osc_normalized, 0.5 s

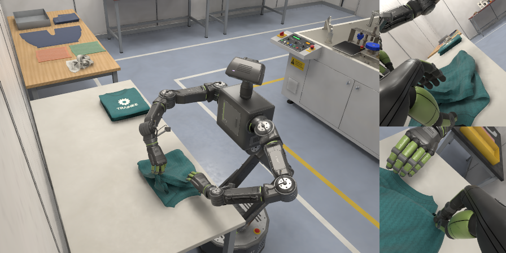R 536 63 143, 1 -4 -100, -7 100 -4, 0, tips 16 45 124, 22 50 126, 7 52 127, -13 47 121, -28 49 109. L 383 161 70, 1 -56 -83, -7 83 -56, 60, tips 15 -9 124, 21 -85 125, 4 -84 125, -13 -85 121, -28 -87 109. Base. Camera 984 1186 1274, -39 -72 -58, -89 46 2

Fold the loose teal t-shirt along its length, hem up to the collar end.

[0.002, -0.008, 0.011, 0.000, 0.000, 0.000, 1.00, 0.000, 0.000, 0.000, 0.000, 0.000, 0.000, 0.000, 0.000, 0.000, 0.000, 0.000, 0.000, 0.000, 0.000, 0.000, 0.006, 0.011, -0.023, -0.043, 0.001, 0.000, -0.26, 0.000, 0.000, 0.000, 0.000, 0.000, 0.000, 0.000, 0.000, 0.000, 0.000, 0.000, 0.000, 0.000, 0.000, 0.000, 0.000, 0.000, 0.000]
